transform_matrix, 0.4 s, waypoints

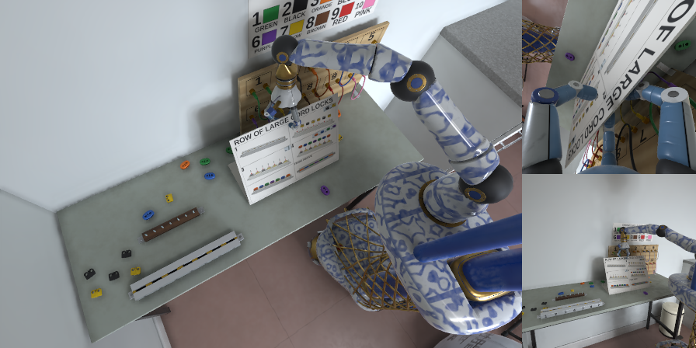R 456 404 250, -25 -6 -97, 94 21 -25, 36, tips 0 -27 133, 23 13 133, -21 13 132. Base. Camera -22 675 1016, 38 -16 -91, -29 -95 4
matrix: -0.216 0.945 -0.245 0.456 0.976 0.208 -0.059 0.404 -0.005 -0.252 -0.968 0.250; gripper: 0.036; thumb: 0.000 -0.027 0.133; index: 0.023 0.013 0.133; middle: -0.021 0.013 0.132
base: 0.000 0.000 0.000

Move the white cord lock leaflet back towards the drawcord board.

matrix: -0.217 0.945 -0.245 0.466 0.976 0.208 -0.060 0.407 -0.006 -0.252 -0.968 0.295; gripper: 0.037; index: 0.023 0.014 0.133; middle: -0.022 0.013 0.132
